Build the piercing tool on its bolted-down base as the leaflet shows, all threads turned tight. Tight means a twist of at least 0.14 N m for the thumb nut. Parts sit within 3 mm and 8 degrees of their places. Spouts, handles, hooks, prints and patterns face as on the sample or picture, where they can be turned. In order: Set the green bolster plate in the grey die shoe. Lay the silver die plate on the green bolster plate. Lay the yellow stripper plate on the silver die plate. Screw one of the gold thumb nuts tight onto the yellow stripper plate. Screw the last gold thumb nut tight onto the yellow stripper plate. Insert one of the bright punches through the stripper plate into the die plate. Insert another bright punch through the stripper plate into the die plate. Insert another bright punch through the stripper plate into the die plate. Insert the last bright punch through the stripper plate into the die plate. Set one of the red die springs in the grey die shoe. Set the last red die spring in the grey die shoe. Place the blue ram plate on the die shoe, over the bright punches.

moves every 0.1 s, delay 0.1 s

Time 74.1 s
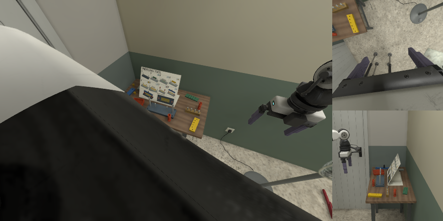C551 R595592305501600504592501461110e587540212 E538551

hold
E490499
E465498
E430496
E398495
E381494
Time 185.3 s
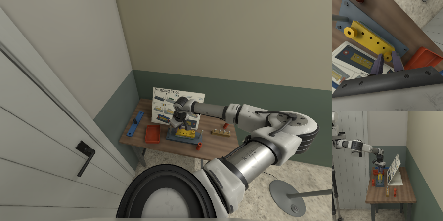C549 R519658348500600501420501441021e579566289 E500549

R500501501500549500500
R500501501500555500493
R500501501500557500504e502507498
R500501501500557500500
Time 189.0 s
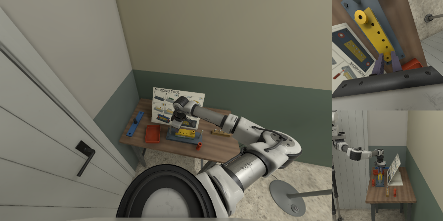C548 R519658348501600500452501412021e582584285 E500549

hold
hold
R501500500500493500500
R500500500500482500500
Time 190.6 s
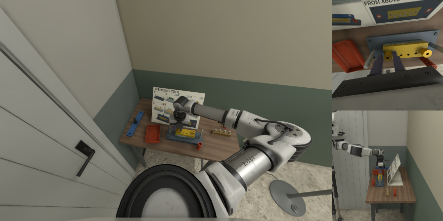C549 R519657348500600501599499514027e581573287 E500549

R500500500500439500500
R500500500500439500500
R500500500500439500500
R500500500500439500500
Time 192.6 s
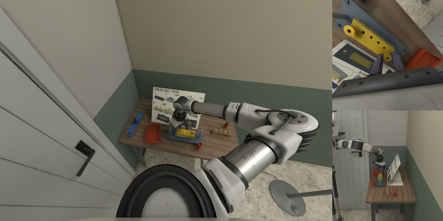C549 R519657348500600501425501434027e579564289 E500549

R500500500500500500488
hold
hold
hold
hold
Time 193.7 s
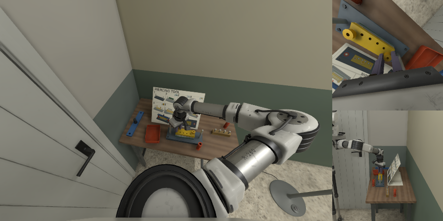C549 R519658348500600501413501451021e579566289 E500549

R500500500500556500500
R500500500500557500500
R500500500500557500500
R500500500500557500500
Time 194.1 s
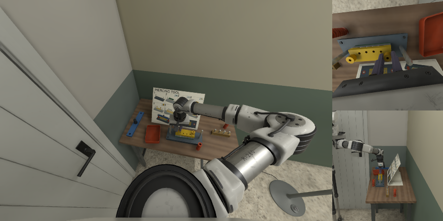C549 R519659348501600501401500515021e579567289 E500549

R500500500500557500500e502507498
R500500500500557500500
R501500500500557500500
R501500500500557500500
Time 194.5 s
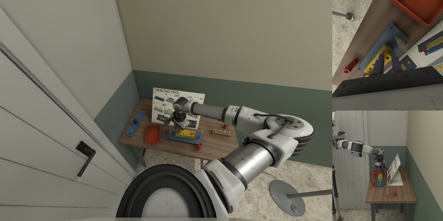C549 R519659348501600501450500586021e580570288 E500549

R500500500500557500500
R500500500500557500500
R500500500501557500500
R501500500501557500500
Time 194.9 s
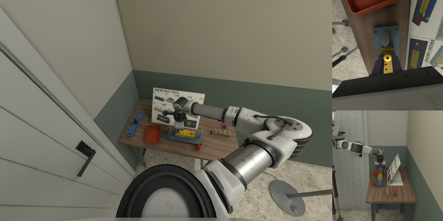C549 R519659348501600501516499599021e580571288 E500549

R501500500500557500500e502509497
R500500500500557500500
R500500500500557500500
R500500500500557500500
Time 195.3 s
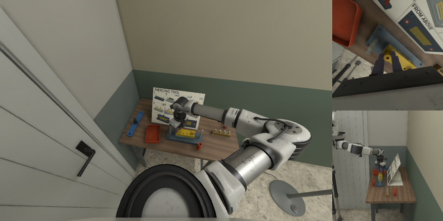C549 R519658348501600501587499550021e581574287 E500549

R500500500501557500500
R500500500501557500500
R500500500500557500500e503509497
R500500500500557500500
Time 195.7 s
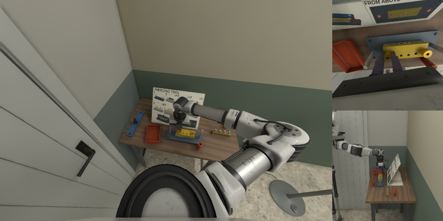C549 R519658348500600501599500483021e581575287 E500549

R500500500500557500500
R500500500500557500500
R500500500500557500500
R500500500500557500500e502511496
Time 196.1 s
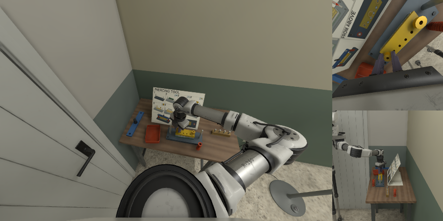C549 R519658348501600501549500413021e582579286 E500549

R500500500500557500500
R500500500500555500500
R500500500501546500500
R500500500501535500500
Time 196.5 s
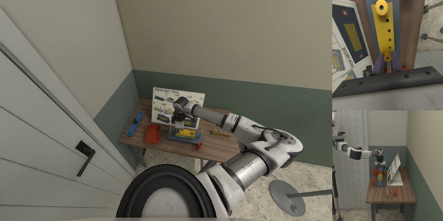C549 R519658348501600501483501401021e582583285 E500549

R500500500500519500500
hold
R500500500500501500500
hold
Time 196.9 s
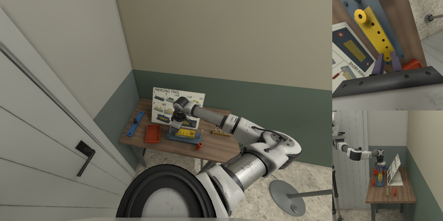C548 R519658348501600501453501412021e582584285 E500549

hold
R500500500500500500510
R500500500500500500506
hold
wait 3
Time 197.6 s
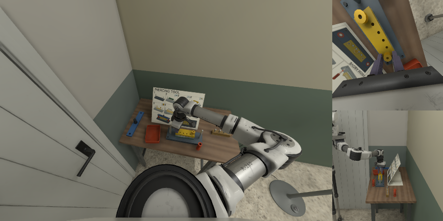C549 R519658348501600501453501412027e582584285 E500549

R500500500500494500500
R500500500500482500500
R500500500500467500500
R500500500500452500500
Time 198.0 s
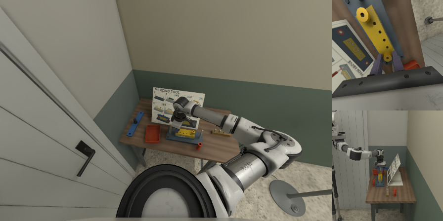C549 R519658348501600501462501408027e582584285 E500549

R500500500500443500500
R500500500500440500500e500493501
R500500500500439500500
R500500500500439500500
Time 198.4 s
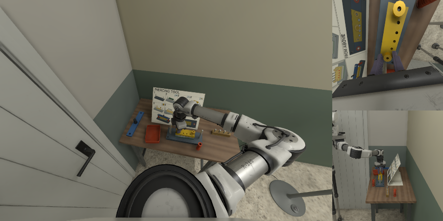C549 R519658348501600501533501406027e582580285 E500549

R500499500500439500500
R500500500500439500500
R500500500500439500500
R500500500500439500500
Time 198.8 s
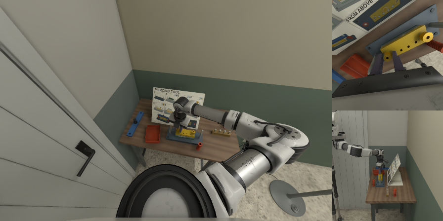C549 R519658348500600501592500462027e581576286 E500549

R500500500500439500500
R500500500500438500500e500495500
R500500500500438500500
R500500500500439500500
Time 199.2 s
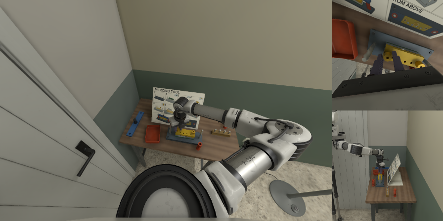C548 R519658348500600501590499544027e581573287 E500549

R500499500500439500500
R500500500500439500500
R500500500500439500500
R500500500500439500500
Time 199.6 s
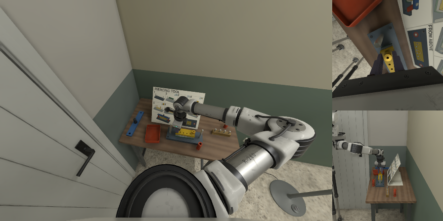C549 R519657348500600501516499599027e580569288 E500549

R500500500500439500500
R500500500500439500500
R500500500500439500500
R500500500500439500500
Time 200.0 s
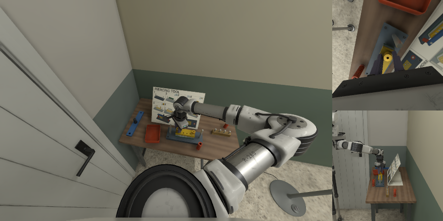C549 R519657348500600501446499584027e580567288 E500549

R500500500500439499500
R500500500500439499500
R500500500500439500500
R500500500500439500500
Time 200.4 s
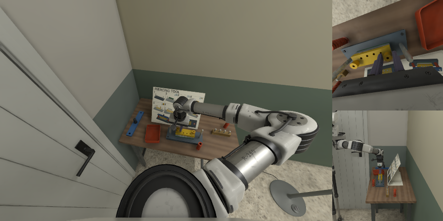C549 R519657348501600501400501505027e579565289 E500549

R501500500500445500500
R500500500500456500500
R500500500500472500500
R500500500500487500500
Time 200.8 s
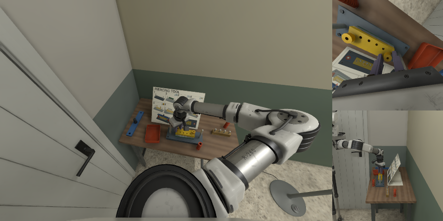C549 R519657348500600501420501440027e579564289 E500549

R500500500500496500500
hold
hold
R500500500500500500488
hold
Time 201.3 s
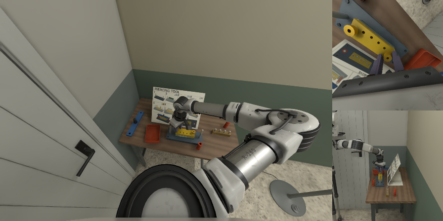C549 R519657348500600501425501434027e579564289 E500549

hold
hold
R500500500500502500500
R500500500500511500500
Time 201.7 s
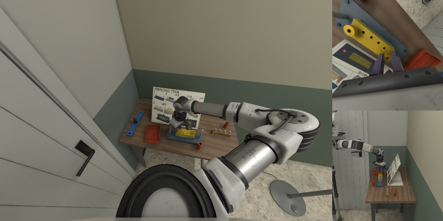C549 R519657348500600501425501434021e579564289 E500549

R500500500500523500493e501504500
R500500500500538500504
R500500500500550500500
R500500500500556500500
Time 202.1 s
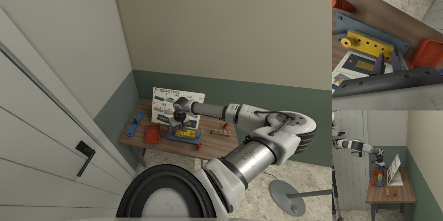C548 R519659348500600501403501476021e579566289 E500549

R500500500500557500500
R500500500500557500500
R500500500500557500500e502507498
R501500500500557500500
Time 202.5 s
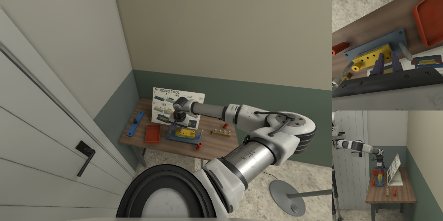C549 R519658348501600501415500552021e580567289 E500549

R501500500500557500500
R501500500500557500500
R501500500500557500500
R501500500500557500500
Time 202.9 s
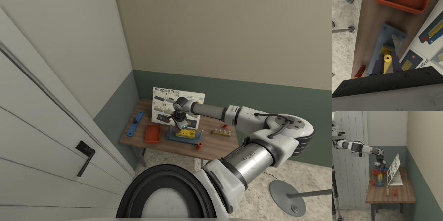C549 R519658348501600501467499595021e580569288 E500549

R501500500500557500500
R501500500500557500500e503508496
R501500500501557500500
R501500500501557500500
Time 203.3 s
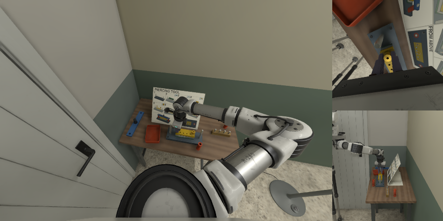C549 R519658348501600501544499590021e580570288 E500549

R501500500500557500500
R501500500500557500500
R501500500500557500500e502509497
R501500500500557500500
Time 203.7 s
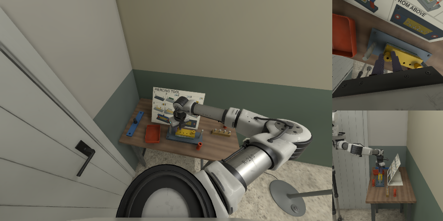C549 R519658348500600501595499532021e581573287 E500549

R500500499500557500500
R500500500500557500500
R500500500500557500500
R500500500500557500500
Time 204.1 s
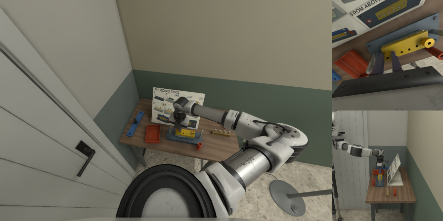C549 R519659348500600501589500455021e581577286 E500549

R500500500500557500500
R500500500500557500500e502511496
R500500500500557500500
R500500500501557500500
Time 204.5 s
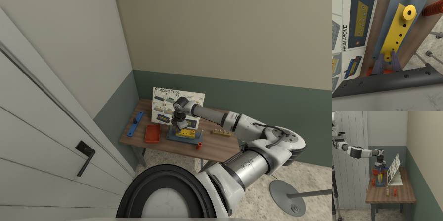C549 R519659348500600501531500405021e582580286 E500549

R500500500501555500500
R500500500500546500500
R500500500500535500500
R500500500500519500500
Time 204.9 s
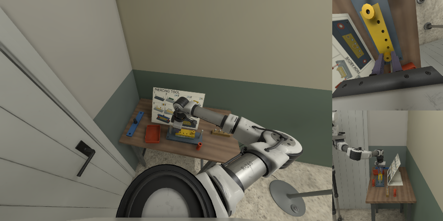C549 R519659348501600501463501407021e582583285 E500549

R500500501500507500500
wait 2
R500500500500500500510
R500500500500500500506
hold
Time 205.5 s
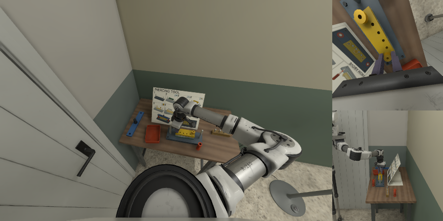C549 R519659348501600501453501412021e582584284 E500549

hold
hold
hold
R500500500500493500500
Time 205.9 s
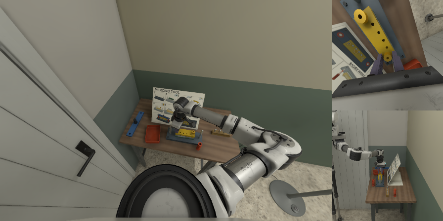C549 R519659348501600501453501412027e582584284 E500549

R500500500500482500500
R500500500500466500500
R500500500500450500500
R500500500500440500500
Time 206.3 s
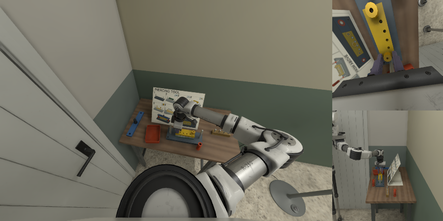C549 R519659348501600501494501400027e582582285 E500549

R499500500500437500500e500493501
R500500500500436500500
R500500500500436500500
R500500500500436500500
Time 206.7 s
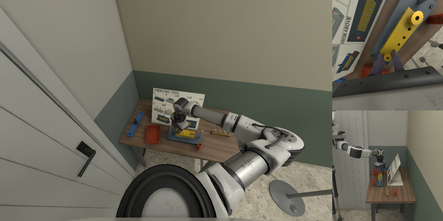C548 R519660348501600501573500431027e581579286 E500549

R499500500500436500500
R500500500500436500500e498493503
R500500499500436500500
R500500500500436500500
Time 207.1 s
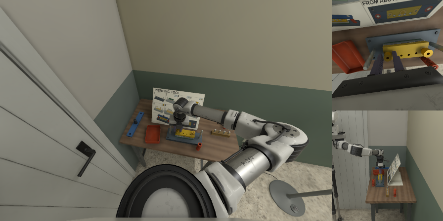C549 R519659348500600501599500513027e581575287 E500549

R501499500500436500500
R501500500500436500500
R500500500500436500500
R500500500500436500500e499496501
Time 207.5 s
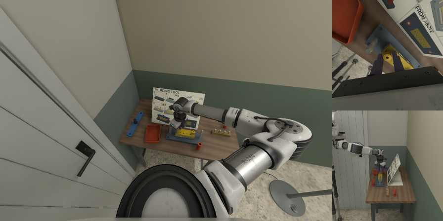C549 R519659348501600501553499585027e580571288 E500549

R500500500500436500500
R500500500500436500500
R500500500500436500500
R500500500500442500500
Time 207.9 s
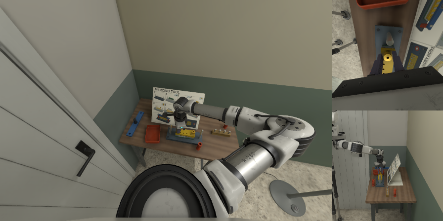C548 R519658348500600501468499595027e580569288 E500549

R500500500500454500500
R500500500500470500500
R500500500500486500500
hold
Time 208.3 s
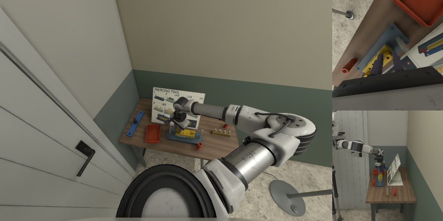C549 R519658348500600501429499571027e580567288 E500549

hold
R500500500500501500488
hold
hold
hold
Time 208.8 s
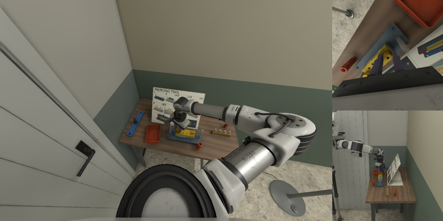C549 R519658348500600501429499570022e580567288 E500549

R500500499500502500500
R500500499500511500500
R500500499500523500493
R501500499500539500504e500506500
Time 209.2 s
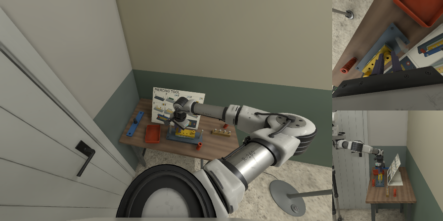C549 R519658348500600501433499574020e580567288 E500549

R501500499500551500500
R501500499500557500500
R500500499500558500500
R500500500500559500500
